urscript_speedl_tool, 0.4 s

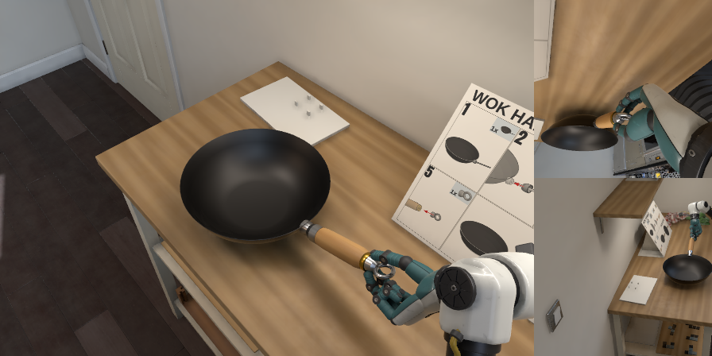R 154 607 362, -61 27 75, -3 93 -36, 20, tips 15 28 124, 24 63 126, 6 63 125, -10 43 56, -22 41 51. Base. Camera 732, -2 74 68, 100 3 0

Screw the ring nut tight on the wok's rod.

speedl(in_tool([-0.003, -0.002, 0.000, 0.02, -0.17, -1.93]), a=5)
rq_move(120)
set_thumb([0.000, -0.032, 0.000])
set_index([0.000, 0.041, 0.000])
set_middle([0.003, 0.036, 0.000])
set_ring([0.000, -0.002, 0.014])
set_little([0.001, -0.008, 0.011])
set_base([0.000, 0.000, 0.000])
